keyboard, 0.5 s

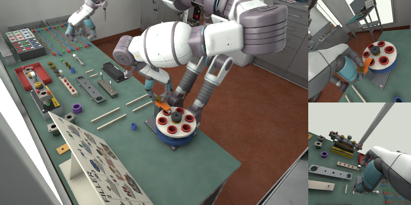R -341 465 972, 0 100 0, -92 0 -40, 26, tips 24 26 134, 25 90 136, 9 54 93. L 37 579 685, 5 100 2, -99 5 -10, 18, tips 22 -38 153, 34 -77 154, 9 -77 154. Base. Camera 710, 2 67 75, 100 -3 0

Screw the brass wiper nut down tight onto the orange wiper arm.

R> x1 L> e4 x15 thumb 0 5 2 index 1 -3 0 middle 0 -1 1
